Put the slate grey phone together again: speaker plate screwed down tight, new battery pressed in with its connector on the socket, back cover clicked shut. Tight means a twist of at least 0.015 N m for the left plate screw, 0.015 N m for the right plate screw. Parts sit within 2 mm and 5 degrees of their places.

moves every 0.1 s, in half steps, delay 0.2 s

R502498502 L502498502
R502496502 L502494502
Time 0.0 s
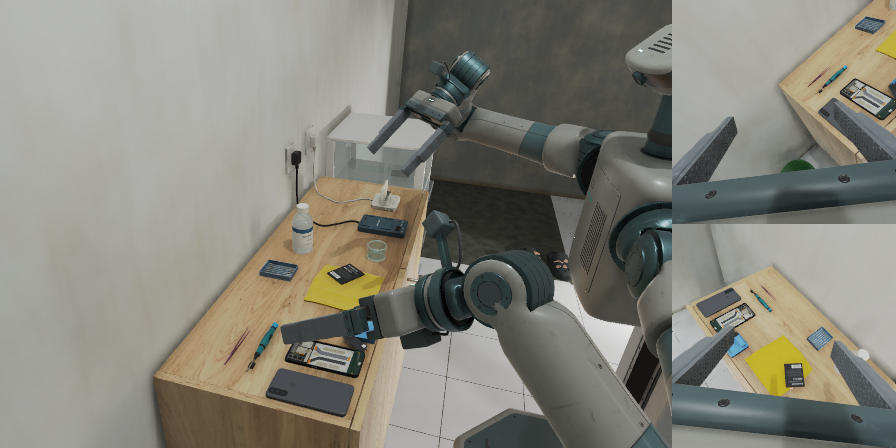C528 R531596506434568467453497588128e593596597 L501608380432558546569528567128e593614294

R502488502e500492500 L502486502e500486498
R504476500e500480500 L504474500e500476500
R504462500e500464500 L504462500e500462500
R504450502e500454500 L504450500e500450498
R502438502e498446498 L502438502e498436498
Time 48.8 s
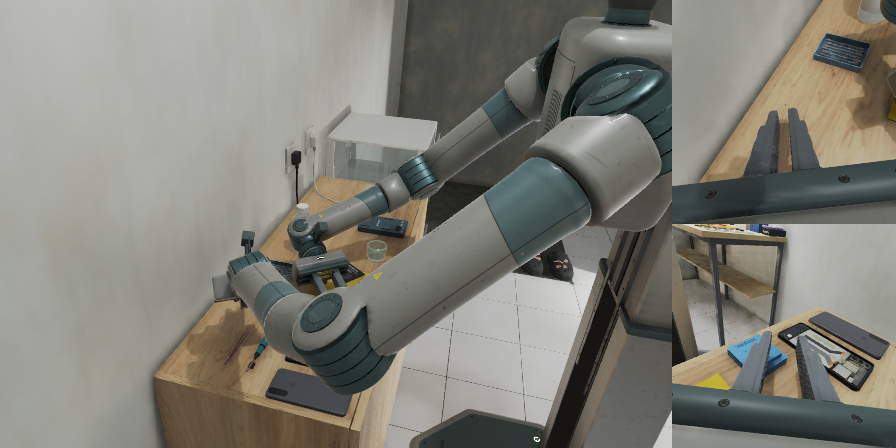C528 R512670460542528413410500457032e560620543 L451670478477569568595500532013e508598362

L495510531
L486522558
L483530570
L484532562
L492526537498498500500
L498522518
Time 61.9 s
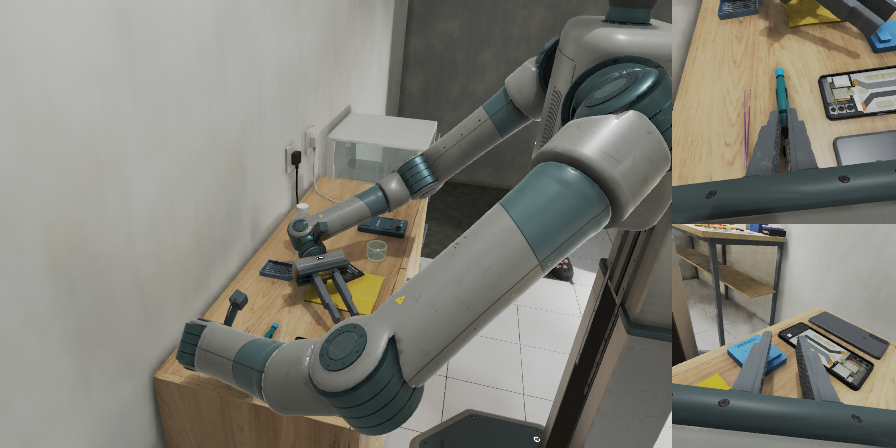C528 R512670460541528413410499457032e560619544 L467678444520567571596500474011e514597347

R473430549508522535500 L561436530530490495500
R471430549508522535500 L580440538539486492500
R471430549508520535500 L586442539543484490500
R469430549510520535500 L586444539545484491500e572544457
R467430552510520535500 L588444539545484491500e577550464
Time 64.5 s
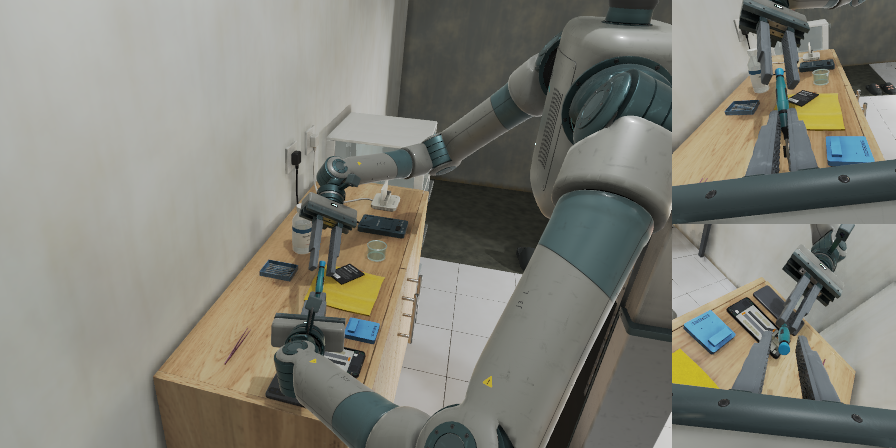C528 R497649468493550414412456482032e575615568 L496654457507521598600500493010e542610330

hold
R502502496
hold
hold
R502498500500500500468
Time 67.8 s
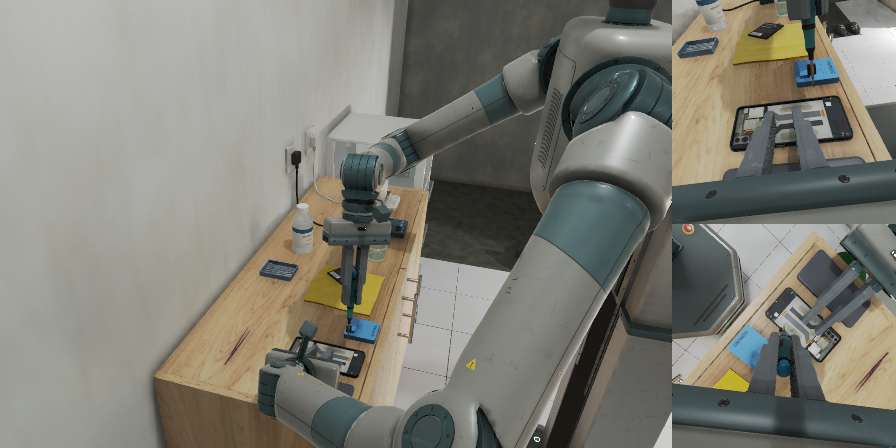C528 R515654449497598479405491471014e542603540 L500678440521550584597500475022e536604328

R520506480526442499500e440436442 Le494498505
R508500495512402501500
R504498502502380500500 L502504502
R502498504500374498500
R502498502500372498500
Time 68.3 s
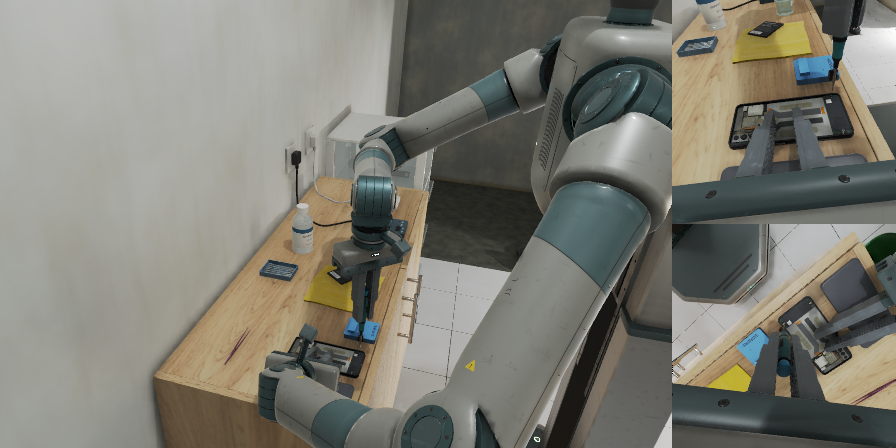C528 R519656444499600501420499440014e531592528 L500678440521549584597500475022e535603328

R502498500500372498500
R502498500500372500500e478452498
R502498502500372500500
R502498502500372500500
R500496502500372500500
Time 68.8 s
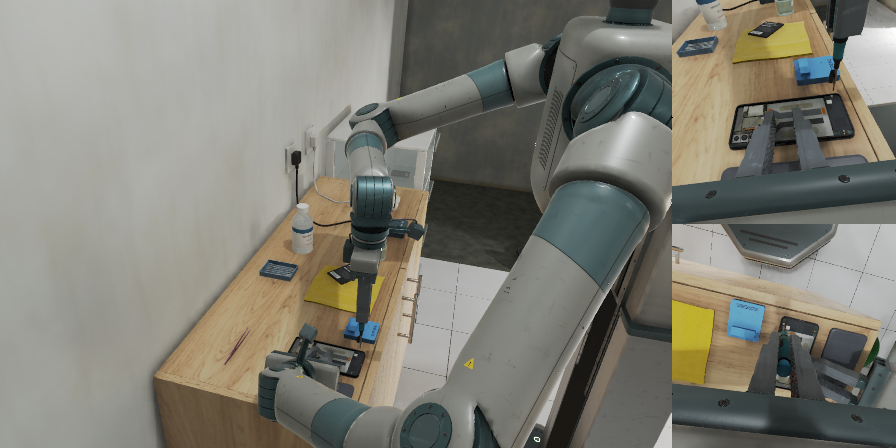C528 R519656444499600500500500400014e525581528 L500678440521549584597500475022e535603328

R502498500500372500500
R502498500502372500500e483458492 L504504500
R502498502502372500500
R500496502500394500500
R502498502500434500500
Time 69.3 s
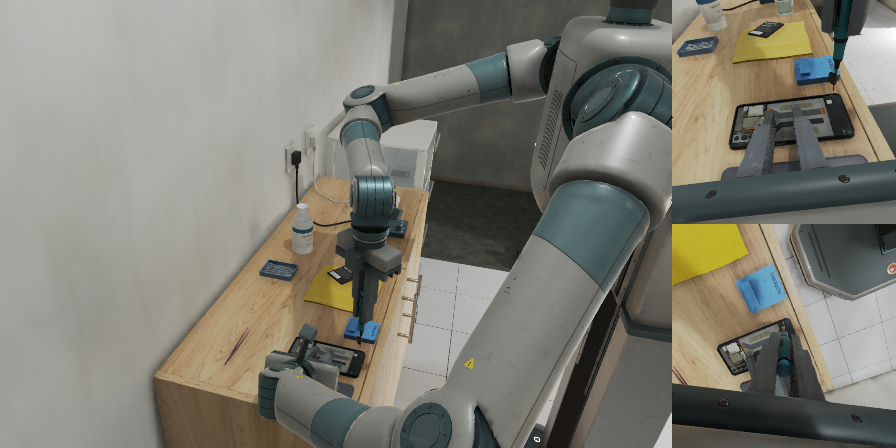C528 R519656444499600500586501449014e521571527 L500678440521549584597500475022e535604328

R502498502
hold
hold
hold
hold
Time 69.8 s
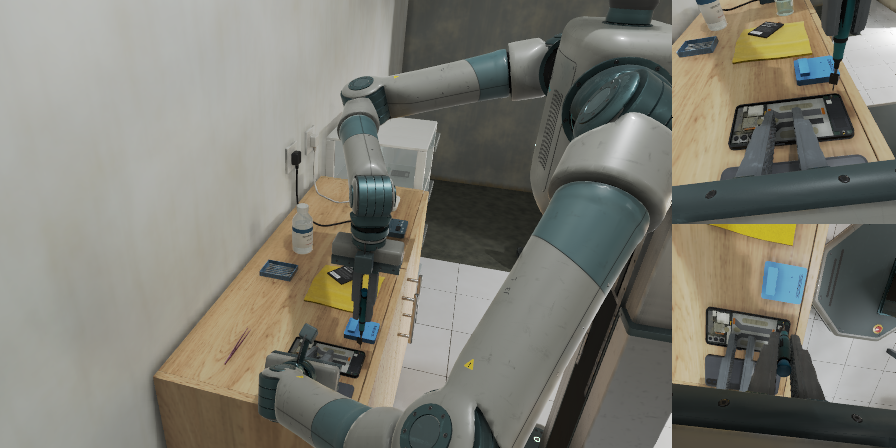C528 R519656444500600500597500475014e520568526 L500678441521549584597500475022e535604328

hold
R500498502
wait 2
R506492523 L502492500
R513488545 L506482499496500502490
R518484562 L517472504492500503500
R521484568 L533470511488502505500
R523482570 L554480517482502506500
R521484564 L570490519477504506500
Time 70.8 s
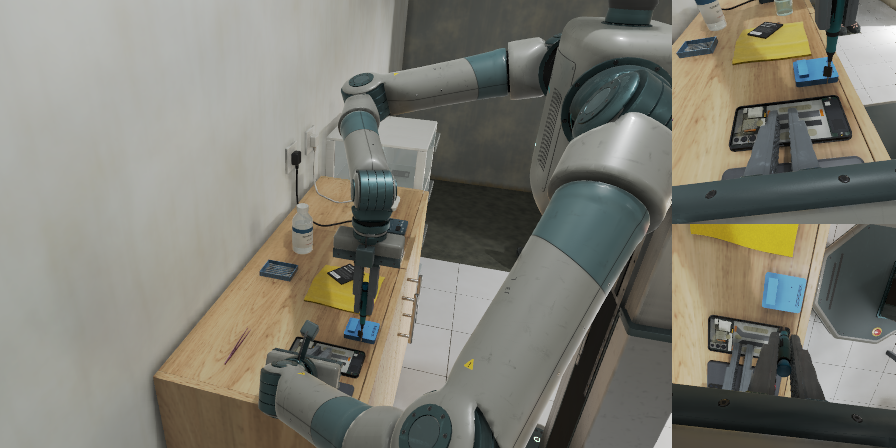C528 R521655451499600500597501475014e522566535 L501676441521552583597500475012e534600326

R515488547 L578496520475504507500
L578498520475504507500
L564504518479502506500
L548510513484502504500
L527514507
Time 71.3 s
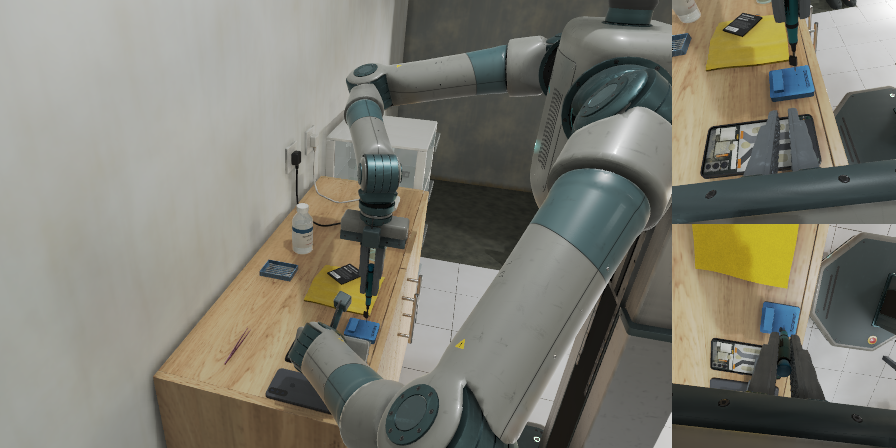C528 R523652461500600500597500475014e524564543 L515674445520566573596500473012e529593324

L514516503
L506512501
hold
hold
hold
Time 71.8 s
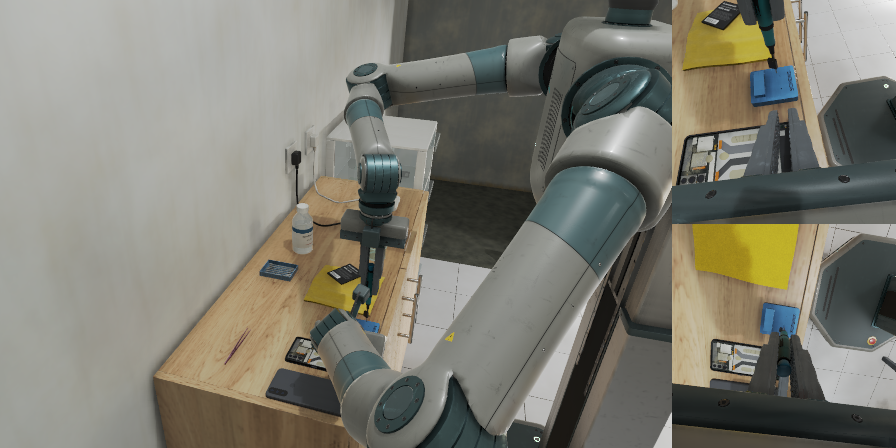C528 R523652461500600500597500475014e524564543 L519677446520569569596500472012e529594326

L502498502500500500496
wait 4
L502500502
hold
hold
hold
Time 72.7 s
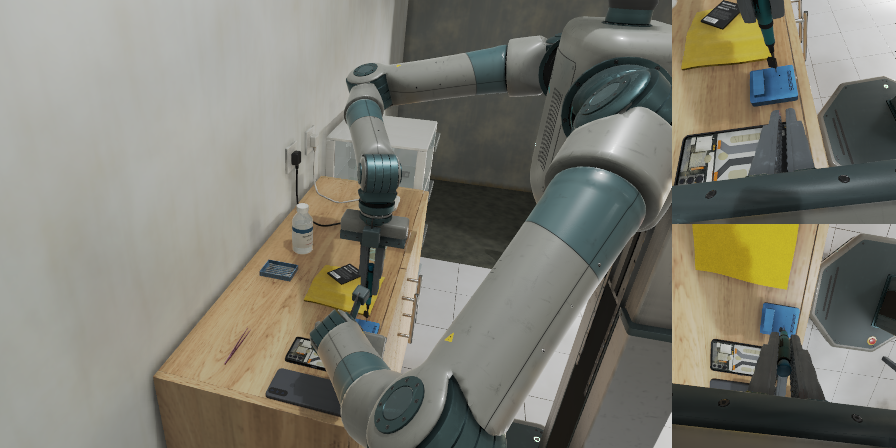C528 R523652461500600500597500475014e524564543 L519677446520569569596500472007e529594326

L502498502500500502497
hold
hold
hold
hold
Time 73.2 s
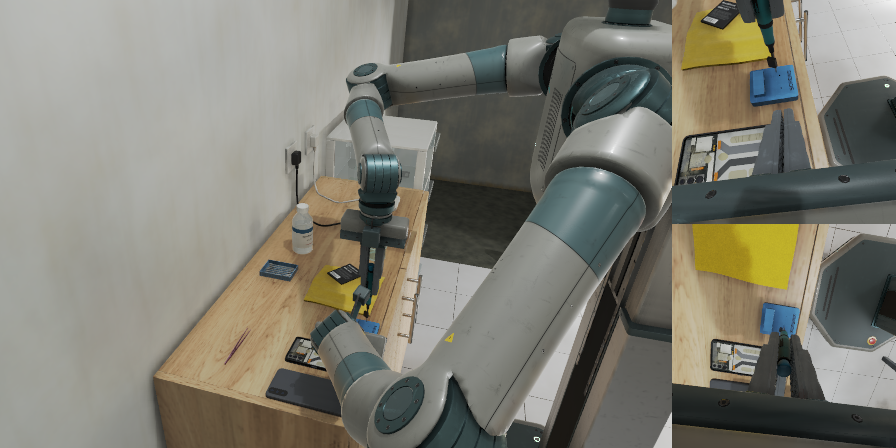C528 R523652461500600500597500475014e524564543 L519677446520569569596500472002e529594326

hold
L502500502
hold
hold
L502502502
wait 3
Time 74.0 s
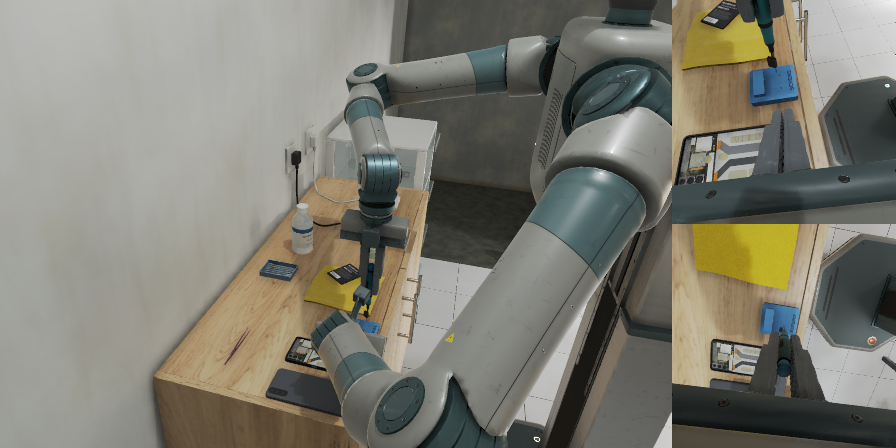C528 R523652461500600500597500475014e524564543 L519678446520569569596500472002e529594326

L502500502
L502498502498500500500
L502496502
L502494502
hold
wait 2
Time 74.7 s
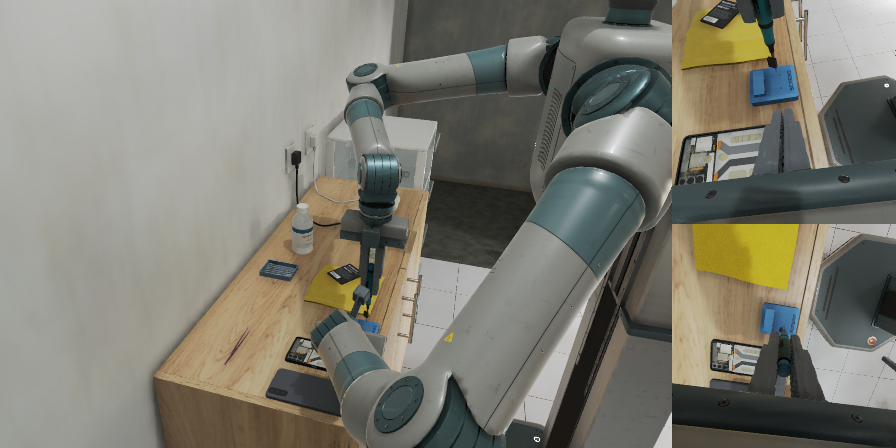C528 R523652461500600500597500475014e524564543 L519677446520570569596500472002e528594326

hold
L502488500
L502480500
L502472502
L502474502
L500488502e492490501
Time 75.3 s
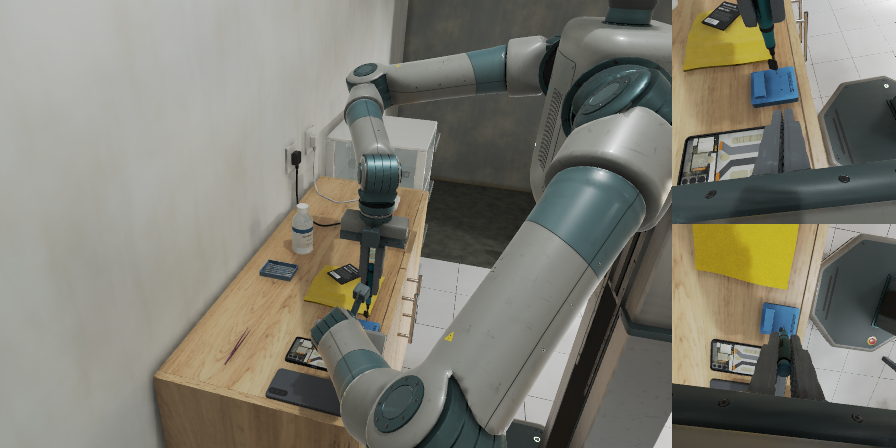C528 R523652461500600500597500475014e524564543 L519675446520570569596500472002e528593325

L502504502
L502518502
L502522502
L502518500
L502510502
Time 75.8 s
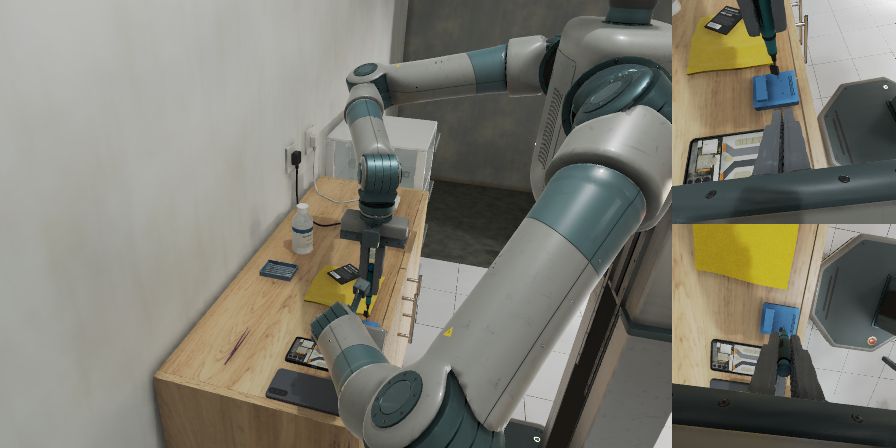C528 R523652461500600500597500475014e524564543 L519676446520570569596500472002e528593326

L502504502
L502502502
hold
L500500502
L502500502
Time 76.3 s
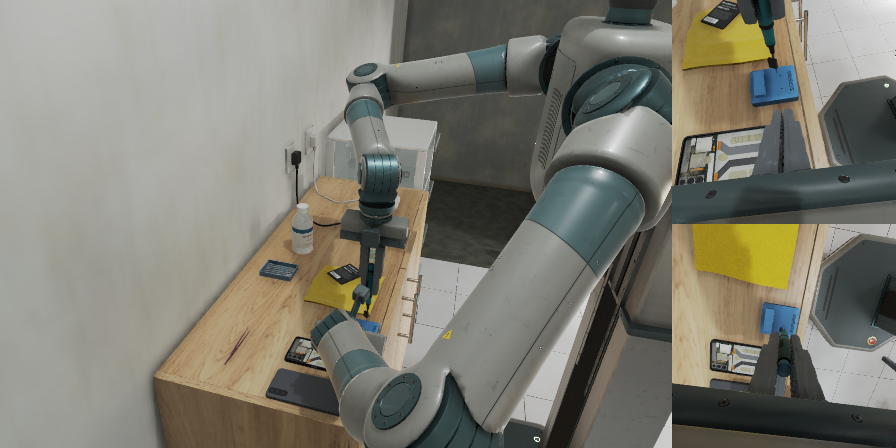C528 R523652461500600500597500475014e524564543 L519677446520570569596500472002e528594326

hold
L504498500
L506498499
L504498500
hold
L500500502
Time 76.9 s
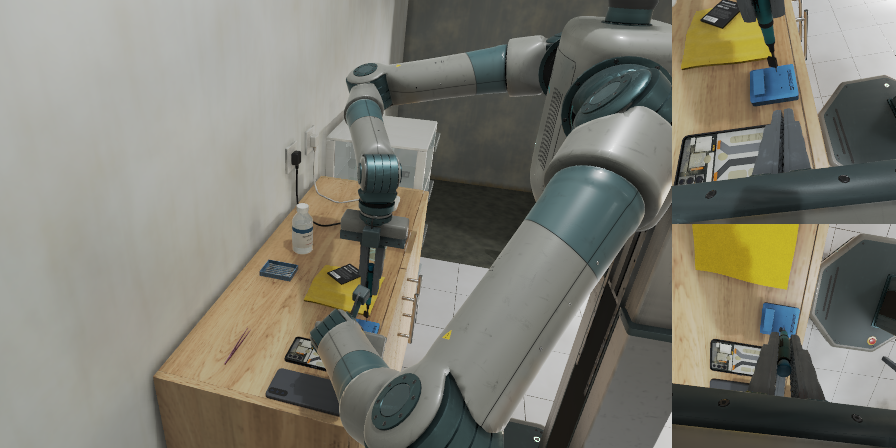C528 R523652461500600500597500475014e524564543 L520678446520570569596500472002e528594326

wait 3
L502500502
hold
L502498502
L502494502
hold
hold
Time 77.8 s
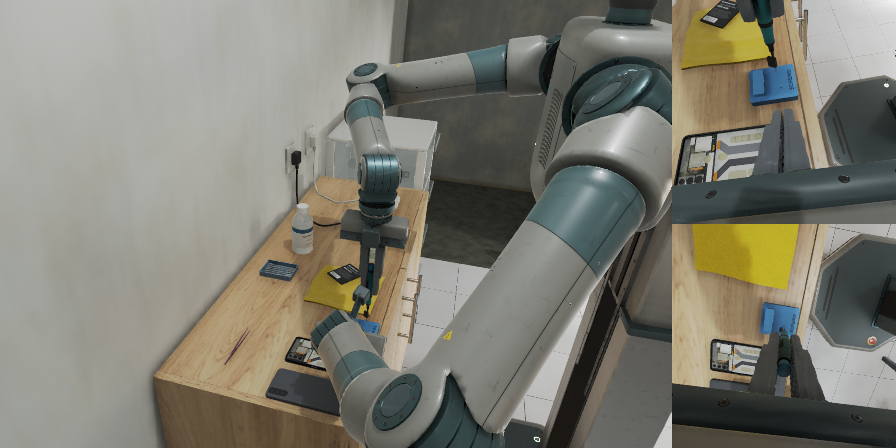C528 R523652461500600500597500475014e524564543 L519678446520570569596500472002e528594326

hold
hold
L502500502
hold
L502502502
L502500502500500500506
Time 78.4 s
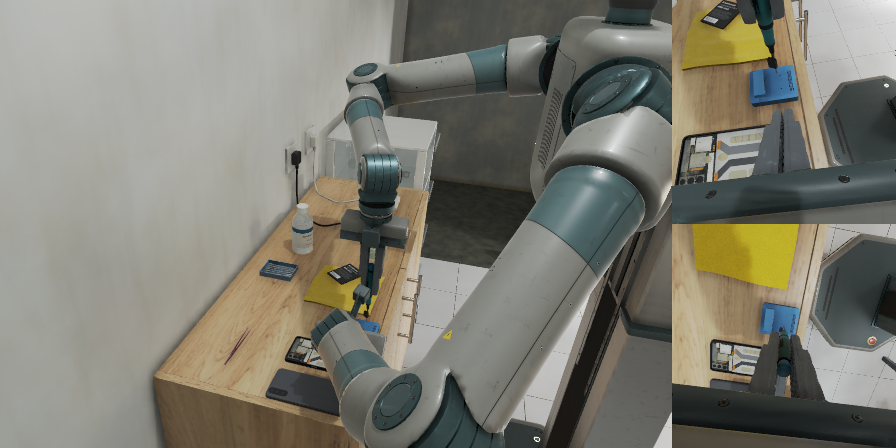C528 R523652461500600500597500475014e524564543 L519677446520570569596500472002e528594326

hold
L502496500
L502490500
L500480500500500500516
L488474497506500499500
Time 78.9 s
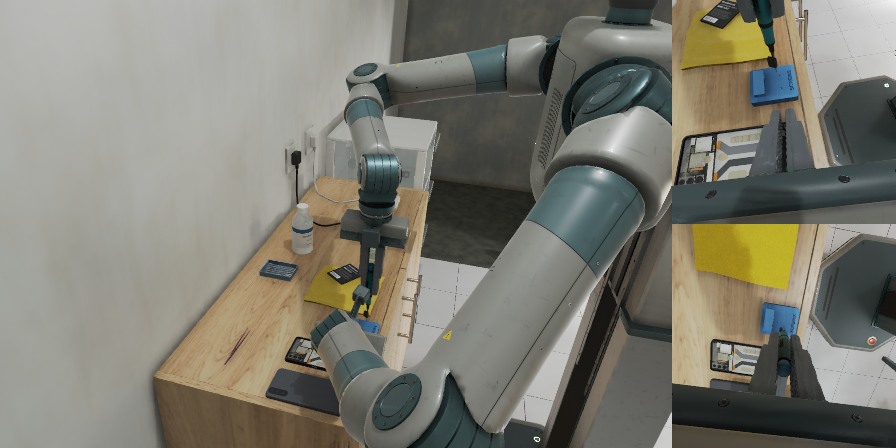C528 R523652461500600500597500475014e524564543 L519677446520570569596500472006e528594326

L471472495510498497500
L448480487518498494500
R502500498 L428490481525496493500
R498504478 L417496478529496493500
R492508459 L417500478529496493500
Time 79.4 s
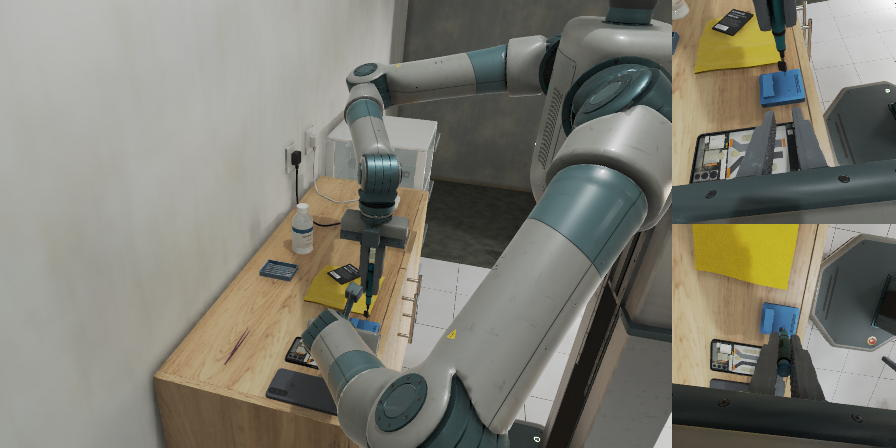C528 R523652461500600500597500475014e524564543 L512673444521563575596500473022e529593324

R486512441 L438508484524496496500
R483512435 L463518490
R485514433 L488524497508498499500
R486512437 L498522500
R492508457 L502516502500500500500
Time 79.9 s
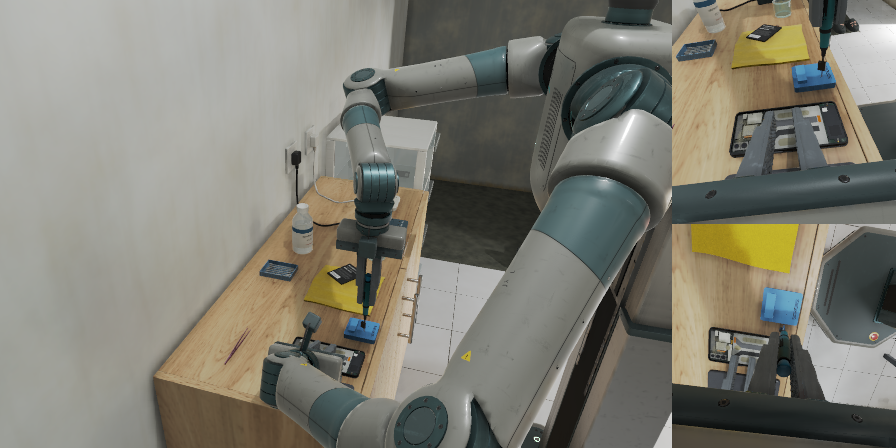C528 R520655450500600501597500475014e521566531 L500676440521550584597500475022e534601327

L502512502
L502508502
R502498500
hold
hold
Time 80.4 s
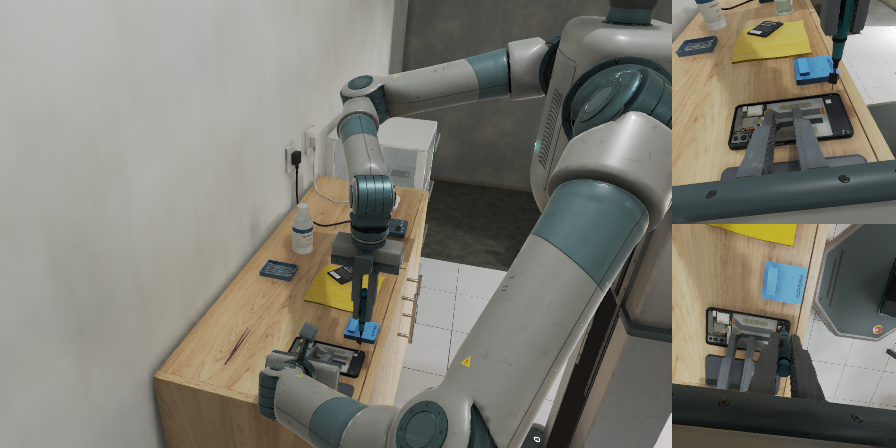C528 R519656444500600500597500475014e520567526 L500678441521550584597500475022e534603328

R500502500
R500504502
R500508502
R500508502
R500508502
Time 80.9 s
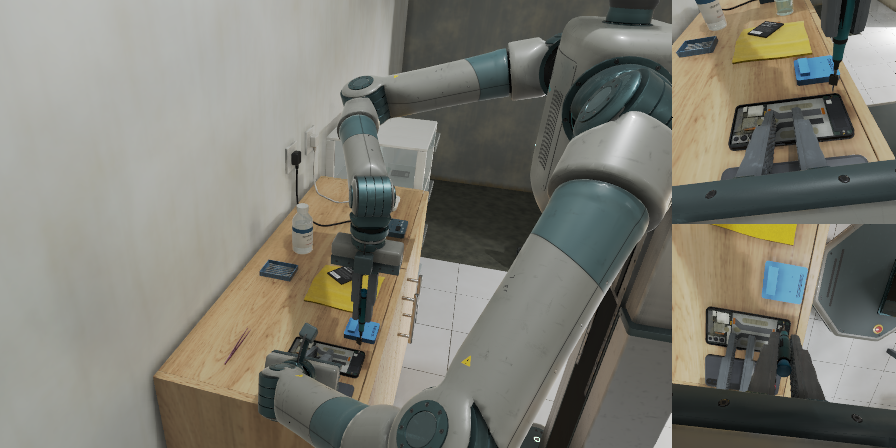C528 R519657444500600500597500475014e520568526 L500678441521549584597500475022e534603328

R502506502
R502506502
R502508502
hold
hold
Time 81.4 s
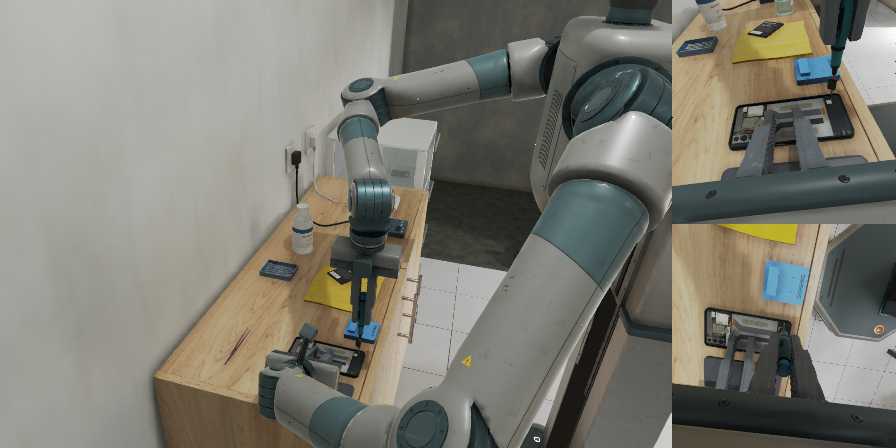C528 R519659444500600500597500475014e521569526 L500678441521549584597500475022e534603328

hold
hold
hold
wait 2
R502504500500546500500
R500504500500592500500e515542507
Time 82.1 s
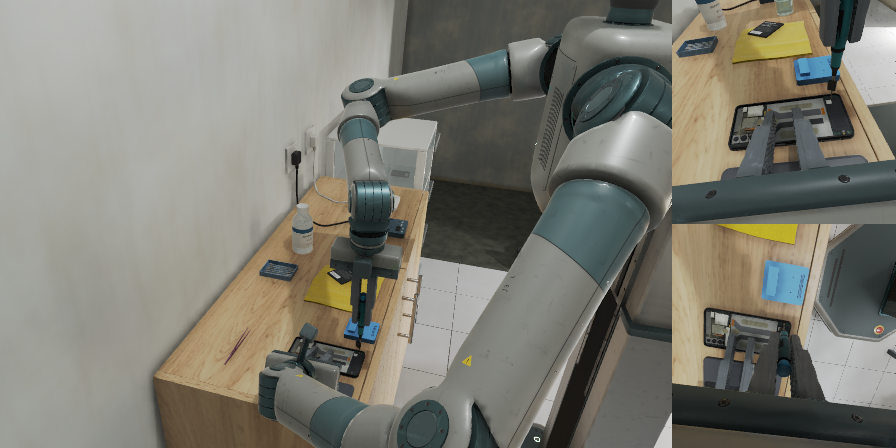C528 R519659444500600500597500475014e521569526 L500678441521549584597500475022e534603328

R500504500498630500500
R500504502498642502500
R500504502498644502500
R500504502498644502500
R500504502498646500500
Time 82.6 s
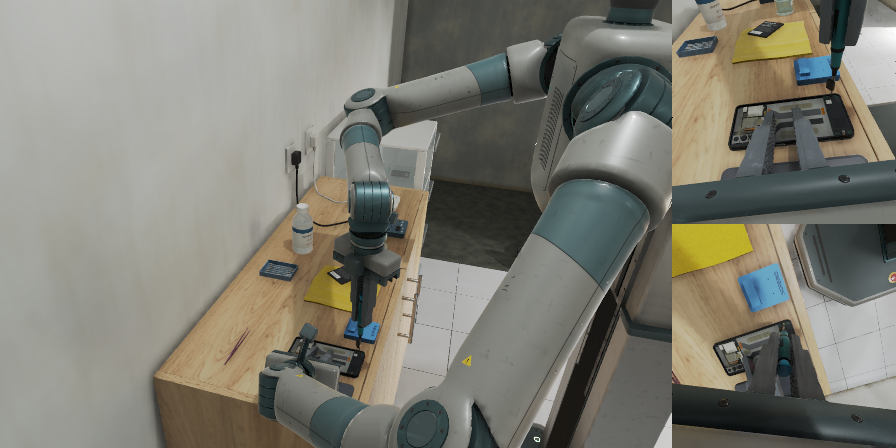C528 R519659444500600501557501418014e524578527 L500678441521549584597500475022e534603328

R500504502498646502500e531566507
R500504502498646502500
R500504502498646502500
R500504502498646502500
R500504502498646502500e540566496
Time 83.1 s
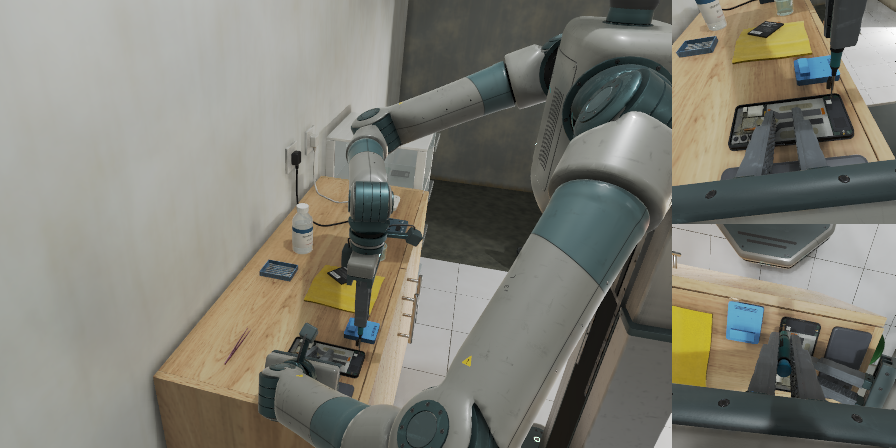C528 R519659444500600501449500414014e529590528 L500678441521549584597500475022e534603328

R500504504498646502500
R500504504498646502500
R500504504498646500500e549570485
R500504504498646500500
R500506502500646502500
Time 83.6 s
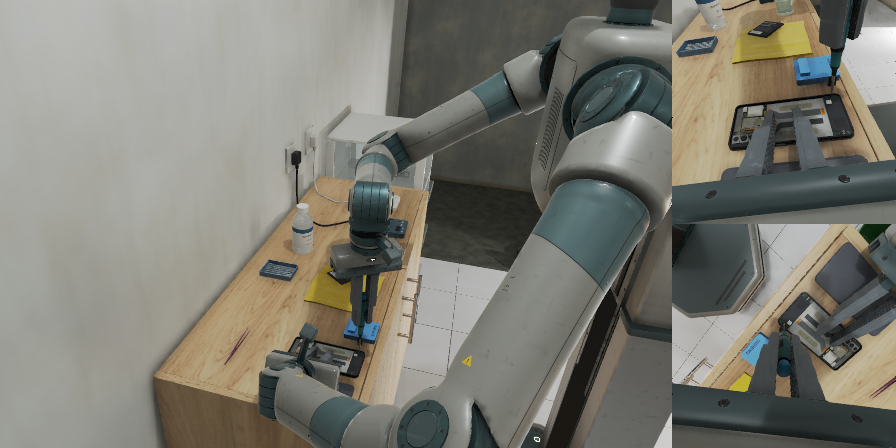C528 R519659444500600500400500502014e538603526 L500678441521549584597500475022e534603328

R502504502500646502500e555568468
R502504502500646502500
R502504504498646502500
R502504504498646500500
R502504504498646500500e541542468
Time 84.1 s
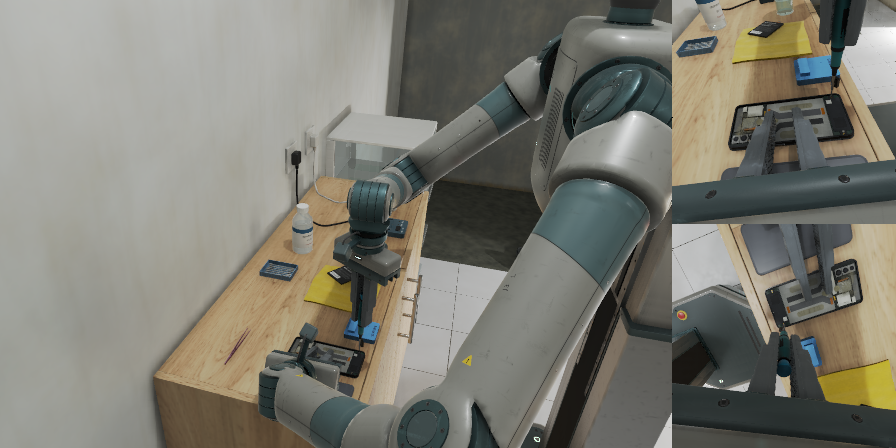C528 R519659444500600500443500582014e549617519 L500678441521549584597500475022e534603328

R502504502500644500500e522522480
R502504502500644500500e507508491
R502504502500646500500e502502498
R502504502500646500500e502502500
R502504502500646500500e500500500
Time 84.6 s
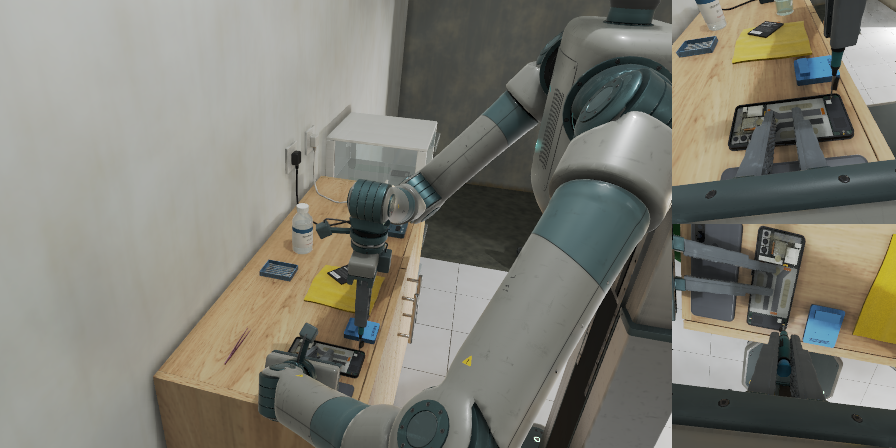C528 R519659444499600500551500586014e554622515 L500678441521549584597500475022e534603328

R502504502500638500500e500500500
R502500502500600500500e494494503
R502494500500546500500e481482512
R500494500500472500500e440438544
R500494500500414500500e397384571
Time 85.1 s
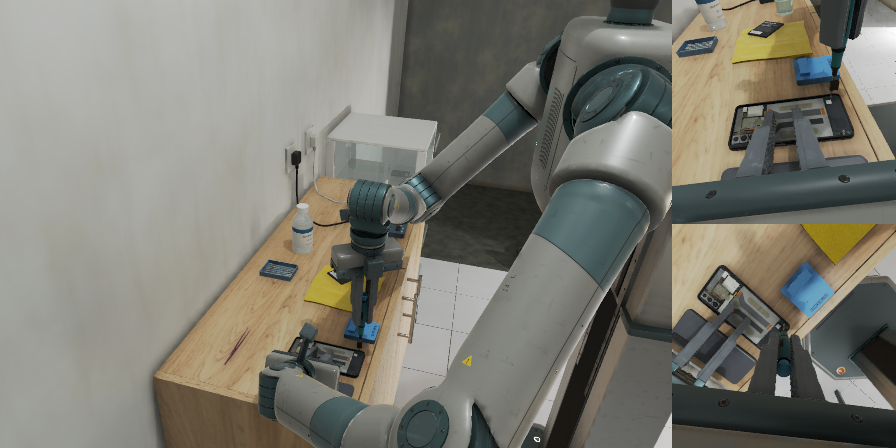C528 R519659444499600500598501520014e553621516 L500678441521549584597500475022e534603328

R500496504500378500500e383352576
R503496506500362498500
R505496506500358496500
R504496504500356496500
R502498504500356498500
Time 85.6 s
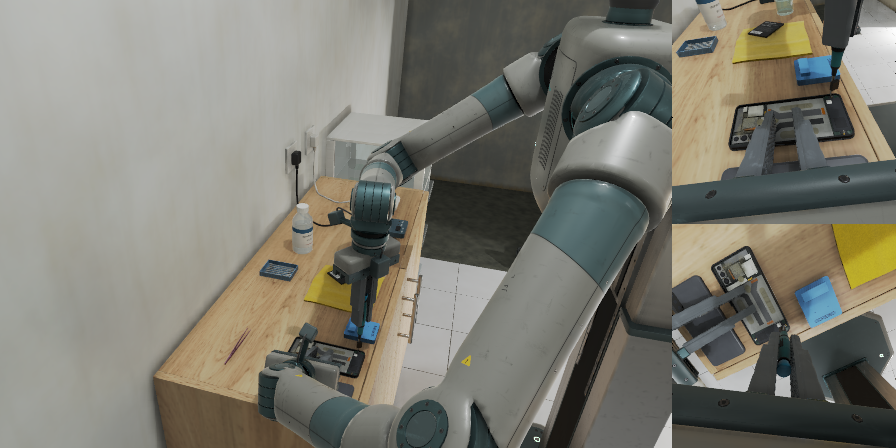C528 R519658444499600501554500584014e534598527 L499678441521549584597500475022e534603328

R500498504500356498500
R500498502500356498500
R500498500500356500500
R502498500500356500500
R502498500500356500500
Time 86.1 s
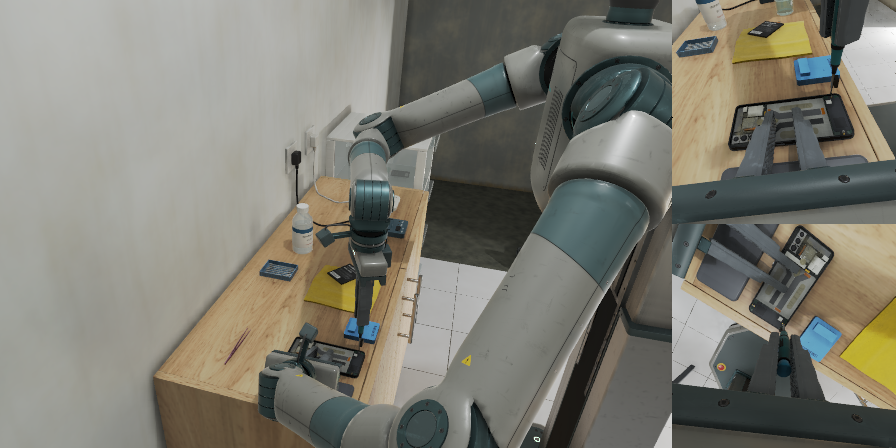C528 R519658444499600500454499589014e527585528 L500678441521549584597500475022e534603328

R502496502500358500500
R500496502500358500500
R502498502500362500500e483460494
R502498502502364500500
R502498500502364500500
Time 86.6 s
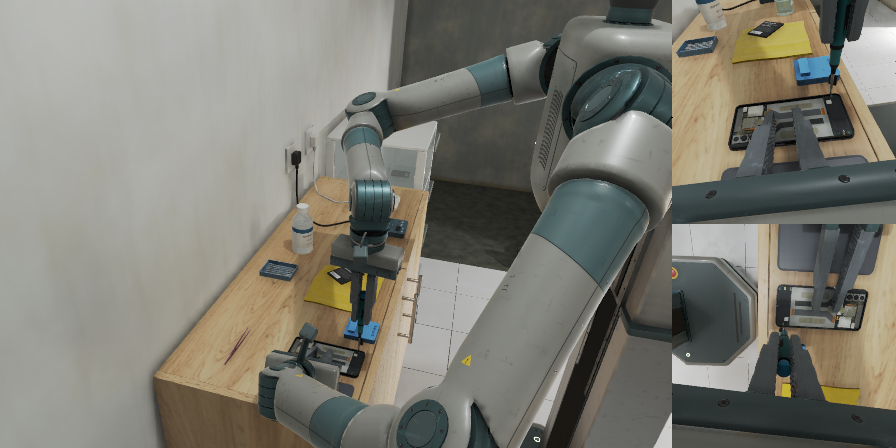C528 R519658444499600500401499516014e523574527 L500678441521549584597500475022e534603328

R500498500502362500500
R502498500502358498500
R502498500500356498500
R502498500500356498500
R502498502500356500500
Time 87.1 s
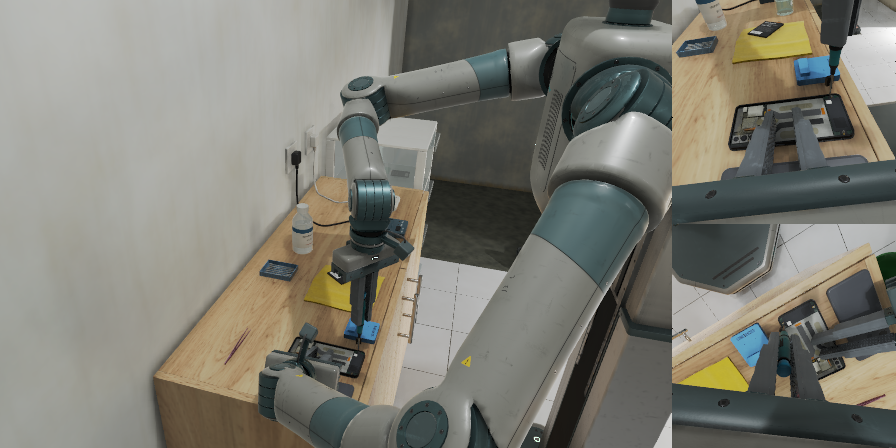C528 R519658444499600500442500418014e519565525 L500678441521549584597500475022e534603328

R502498502500356500500
R504498502502356500500
R502498502502358500500
R502498502500358500500
R502498502500358500500
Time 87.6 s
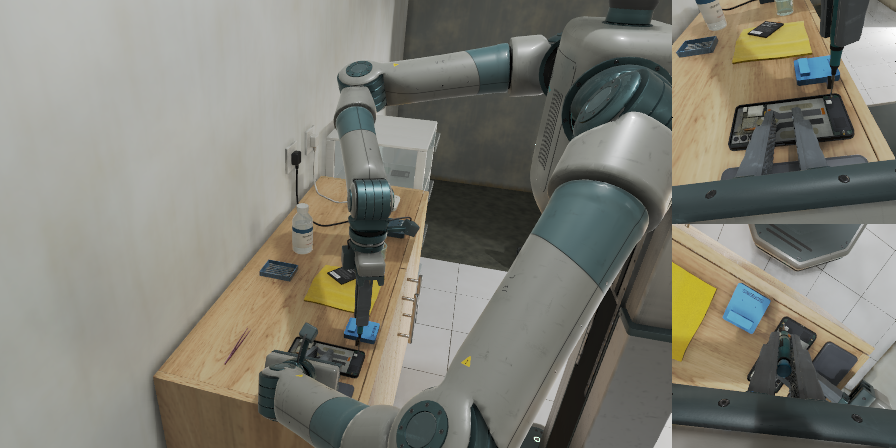C528 R519658444500600500532500405014e517557521 L500678441521549584597500475022e534603328

R504498502500360500500
R502498502500394500500
R502500502500438500500
R500504502
R502508502
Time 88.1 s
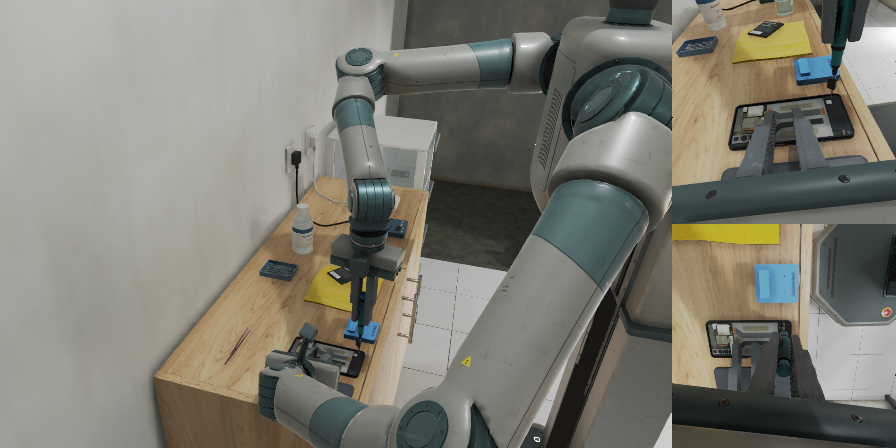C528 R519658444500600500595500469014e516551519 L500678441521549584597500475022e534603328

hold
hold
R502504500500546502500
R500504500500594500500
R500504500500630500500
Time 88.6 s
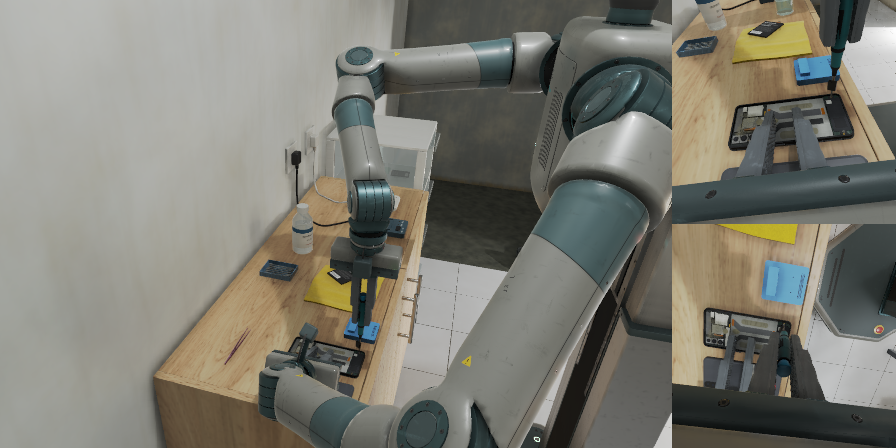C528 R519659444500600500596500470014e516552519 L500678441521549584597500475022e534603328

R500504502498642500500
R500504502498644502500e508536517
R500504502498646502500
R500504502498646502500
R500504502498646502500
